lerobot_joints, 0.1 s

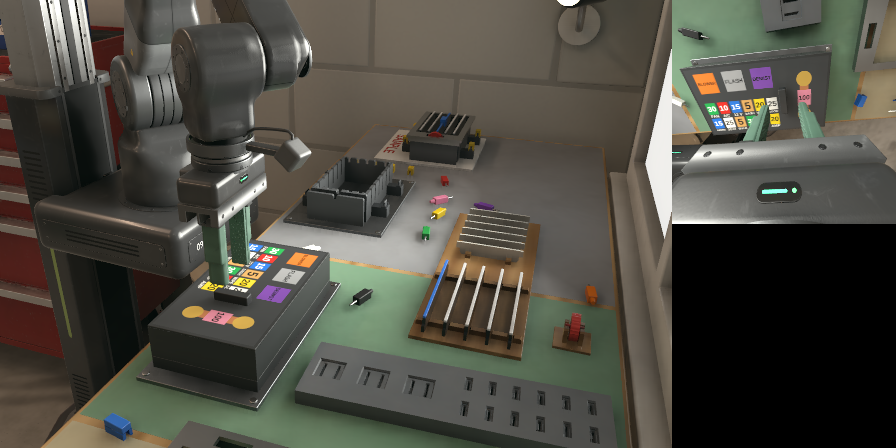R joints 34 31 100 0 49 -37, 371 -291 115, 0 0 -100, 5 -100 0, 40. Torso joints 419. Base. Camera 727 -824 466, -35 83 -43, 92 39 0
{"j1.pos": 34.3, "j2.pos": 31.3, "j3.pos": 99.7, "j4.pos": 0.0, "j5.pos": 49.0, "j6.pos": -37.2, "grip.pos": 36, "t1.pos": 419.5, "forward.pos": 0.0, "left.pos": 0.0, "turn_left.pos": 0.0}

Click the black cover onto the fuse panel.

{"j1.pos": 34.3, "j2.pos": 26.9, "j3.pos": 97.2, "j4.pos": 0.0, "j5.pos": 55.9, "j6.pos": -37.2, "grip.pos": 73, "t1.pos": 419.5, "forward.pos": 0.0, "left.pos": -0.2, "turn_left.pos": 0.0}
